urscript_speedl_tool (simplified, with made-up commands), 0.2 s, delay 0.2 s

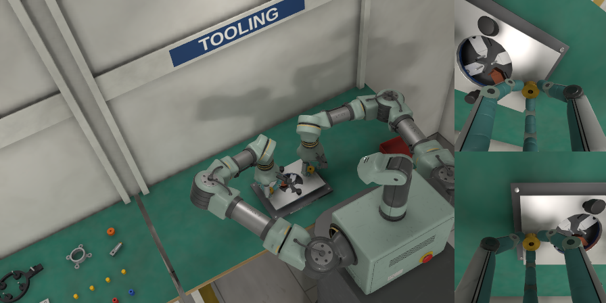R 82 1472 1106, 0 100 0, -100 0 6, 27, tips 0 -19 147, 20 10 147, -19 12 147. L -76 1471 1028, 0 100 0, -12 0 -99, 26, tips 0 21 146, 18 -11 147, -19 -10 147. Base. Camera 1535, -12 76 64, 99 16 0

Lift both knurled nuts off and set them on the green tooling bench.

right: speedl(in_tool([0.003, 0.002, -0.003, 0.01, 0.01, -1.08]), a=5)
right: rq_move(237)
right: set_thumb([0.000, 0.000, 0.000])
right: set_index([-0.005, -0.002, -0.003])
right: set_middle([0.005, -0.002, -0.003])
left: speedl(in_tool([-0.001, 0.002, 0.000, -0.01, -0.01, -1.08]), a=5)
left: rq_move(238)
left: set_thumb([0.000, 0.000, 0.000])
left: set_index([0.001, -0.005, 0.001])
left: set_middle([0.000, 0.000, 0.000])
set_base([0.000, 0.000, 0.00])
